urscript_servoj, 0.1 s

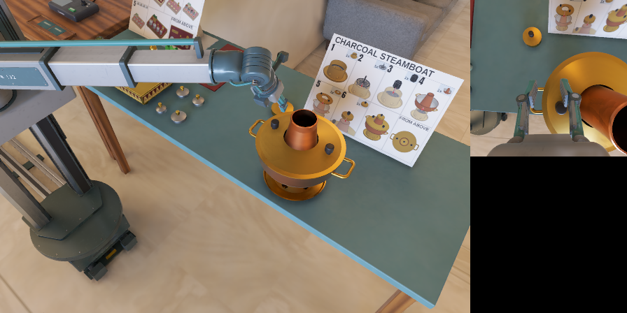R joints -29 95 191 188 26 -83 111, 774 511 230, -3 48 -88, 99 12 3, 42. Torso joints 660. Base. Camera 1180 -148 936, -41 48 -78, 78 63 -3
servoj([-0.5028, 1.6666, 0.191, 0.188, 0.4513, -1.4545, 1.9449])
rq_move(143)
set_torso([0.660])
set_base([0.000, 0.000, 0.0000])

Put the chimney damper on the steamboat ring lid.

servoj([-0.5903, 1.6360, 0.192, 0.188, 0.4281, -1.4066, 2.0190])
set_base([0.000, 0.000, -0.0001])
